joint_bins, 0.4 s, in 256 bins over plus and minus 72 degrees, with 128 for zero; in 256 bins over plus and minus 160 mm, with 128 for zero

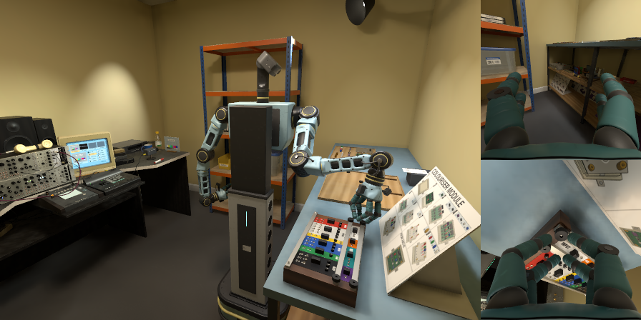R joints -50 -2 108 96 36 -115 34, -251 -502 938, -18 19 -97, -74 -67 0, 21, tips 17 -20 130, 19 17 130, -19 10 128, -19 -8 128. L joints -9 34 -80 37 48 96 89, 204 260 733, 83 -54 10, -55 -84 4, 112, tips 19 66 131, 19 -66 131, -19 -66 131, -19 66 131. Torso joints 767. Base. Camera -1157 -463 1401, 86 43 -28, 44 -90 -2

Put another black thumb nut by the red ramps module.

117 125 102 156 151 128 168 54 129 129 129 128 129 128 128 135 130 128 119 130 128 128 128 127 128 128 128 255 128 128 128 128 128 128 128 128 128 128 128 128 128 128 128 128
